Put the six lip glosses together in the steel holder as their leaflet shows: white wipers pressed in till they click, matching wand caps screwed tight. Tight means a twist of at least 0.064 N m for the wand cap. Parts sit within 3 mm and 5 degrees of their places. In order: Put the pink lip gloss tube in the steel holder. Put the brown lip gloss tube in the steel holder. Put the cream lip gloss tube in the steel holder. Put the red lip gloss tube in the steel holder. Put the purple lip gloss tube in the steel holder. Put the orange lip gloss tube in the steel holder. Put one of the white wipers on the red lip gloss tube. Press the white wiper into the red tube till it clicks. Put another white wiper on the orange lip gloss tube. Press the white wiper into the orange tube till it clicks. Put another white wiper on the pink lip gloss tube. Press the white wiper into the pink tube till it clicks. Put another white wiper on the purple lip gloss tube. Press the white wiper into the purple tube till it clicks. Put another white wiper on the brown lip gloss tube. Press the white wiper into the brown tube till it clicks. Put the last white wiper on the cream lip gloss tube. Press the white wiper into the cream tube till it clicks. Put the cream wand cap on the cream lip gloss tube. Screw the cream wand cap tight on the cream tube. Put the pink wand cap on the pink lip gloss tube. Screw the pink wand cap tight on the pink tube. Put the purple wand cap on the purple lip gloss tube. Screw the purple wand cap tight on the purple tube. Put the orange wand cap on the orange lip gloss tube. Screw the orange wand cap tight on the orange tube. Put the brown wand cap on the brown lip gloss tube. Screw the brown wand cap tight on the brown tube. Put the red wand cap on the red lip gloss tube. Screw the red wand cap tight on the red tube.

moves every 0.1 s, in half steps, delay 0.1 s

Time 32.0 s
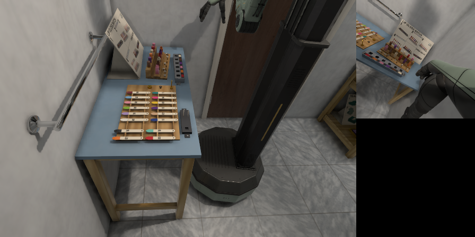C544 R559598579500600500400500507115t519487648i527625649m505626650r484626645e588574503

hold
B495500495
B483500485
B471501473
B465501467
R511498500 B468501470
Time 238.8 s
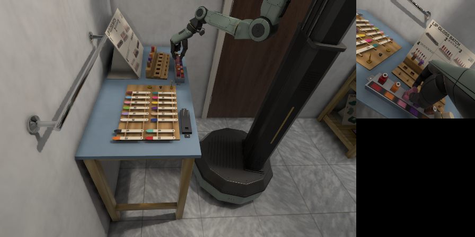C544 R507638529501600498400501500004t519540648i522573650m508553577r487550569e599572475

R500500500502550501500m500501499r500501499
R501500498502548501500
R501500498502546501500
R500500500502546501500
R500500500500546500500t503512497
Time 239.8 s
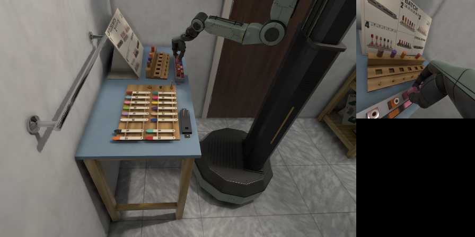C544 R508638529500600500439500579005t520539649i522573650m508554576r487551567e606572469

R501500498500552500500
R500500500500558500500t503512497i501490497
R500500500501562498500
R498500499499568497500
R498500499498574499500
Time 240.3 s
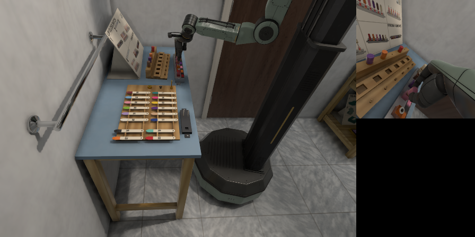C544 R508638529499600500488499599005t520540649i521573650m508554576r487551567e598572473

R498502499498580499500t502511497
R501502498499584497500
R501500498499580497500
R500500500497548497500
hold
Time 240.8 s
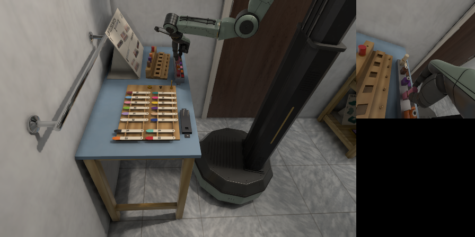C544 R508638528499600502559500580005t520539649i521573650m508554576r487551567e576568478

R502500501498502499500
R501500498
hold
hold
hold
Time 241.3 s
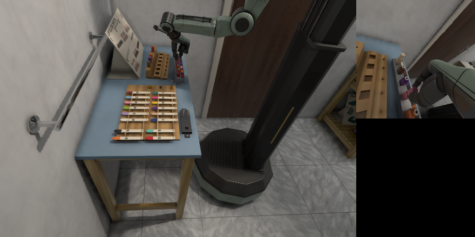C544 R508638528499600501565500576005t520539649i521573650m508554576r487551567e573567479

hold
R502500501500498500500t501505499i500495499
R500500500500496500500t499500500i500499500
R500500500500494500500t500499500i500501500
R500500500500488500500
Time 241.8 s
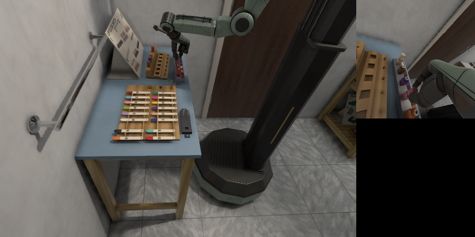C544 R508638528500600500563500577006t520539649i521574651m508554576r487551567e574567479

R500500500500460500500t500499500i500501500
R499500502500428500500i500501500
R502500501500416500500t500496500i499504500
R502500501501418503500i500503500
R502500501501424503500t500498500m500500502r500499503
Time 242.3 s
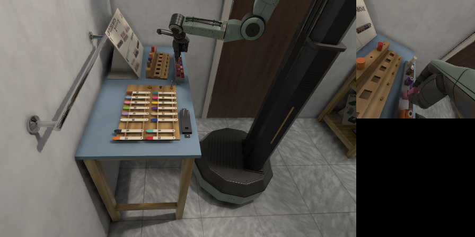C544 R508638528501600499521500598010t520536649i521576651m508554576r487551567e587571475

R500500500501432503500m500496505r500499506
R499500502501436503500m500500506r500499506
R499498502501440503500m500500505r500499507
R500498500501446503500m499503506r500499506
R500500500501452503500m500500507r500499505
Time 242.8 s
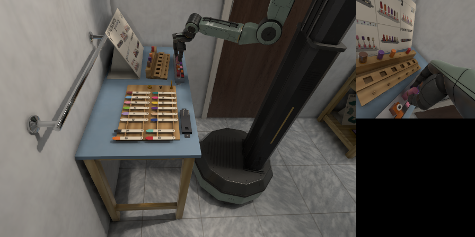C544 R508638529500600500457500590012t520534649i521578651m508553582r487550574e604572471

R500500500499454502500r500499503
R500500500500454500500m500499504
R500500500500454500500
R500500500499454502500
R499500502499456502500
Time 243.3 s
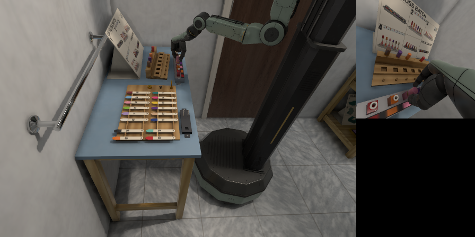C544 R508638528500600500421500562012t520534649i521578651m508552589r487548580e607572469

R499500502500456500500
R500500500500454500500
R500500500500452500500
R499498502500450500500
R502500501500448500500
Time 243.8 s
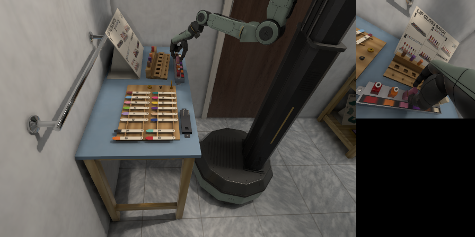C544 R507638529500600500402500522012t520534649i521578651m508552590r487548580e603572471

R500500500498442499500
R500500500499436497500
R499500502501432498500
R500500500498424499500
R500500500498418499500
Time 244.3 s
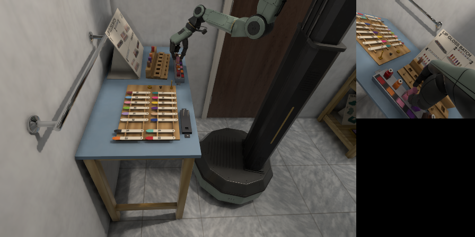C544 R507638529500600501407500464012t520534649i521578651m508552590r487548580e593571482

R500500500499414497500
R498500499499408497500
R498500499499406497500
R501498498500406496500
R501498498502406496500
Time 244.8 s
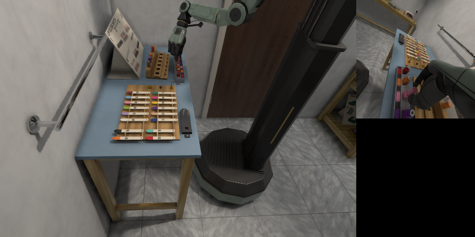C544 R507638528499600500465499406012t520534649i521578651m508552590r487548580e574563500

R501498498501406498500
R501498498501418498500
R500498500502454496500
R502498501502486496500
hold
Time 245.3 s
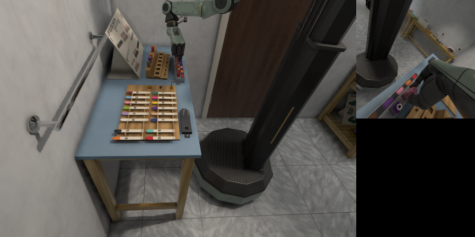C544 R507638528499600500537500407012t520534649i521578651m508552590r487548580e557554506

hold
R500502500501502498500t500504500i500496500
R498502499501504498500t500506500i500493500
R498502499500506500500t500506500
R500502500500512500500t500506500i501493500
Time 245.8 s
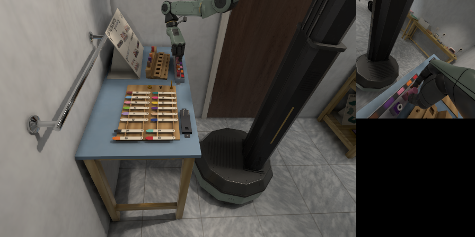C544 R507638528501600500537500407007t520537649i521575651m508552590r487548580e556553506

R502502501500544500500t500506498i501493498m500500499
R500502500500576500500t501511496i502488496m500500496r500500497
R502502501500590500500t502517494i502484494r500500496
R502502501499596502500m500500496
R500502500499596502500t503518495i503484495m500500496r500500497
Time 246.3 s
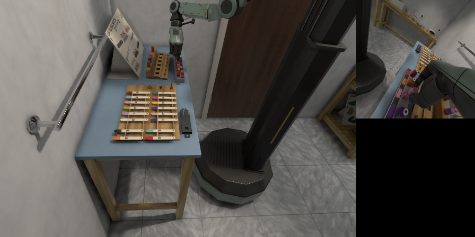C544 R507638528502600500488500401004t519539649i521572651m508552587r487548577e567559504

R500500500501594503500t503517495m500500496r500500497
R502502501501592503500m500500496r500500497
R502502501499588502500m500500496r500501497
R502500501502584501500m500500496r500501497
R502500501502578501500
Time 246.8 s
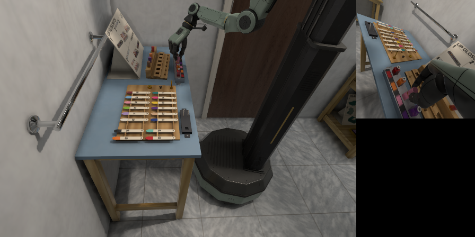C544 R507638529501600499415500447004t519539649i523572651m508553581r487549572e588569488

R501502498501568503500m500501497r500501497
R501502498502562501500
R502500501502560501500
R500500500502554501500t504517495i501484494m500501499r500502499
R501500498502548501500
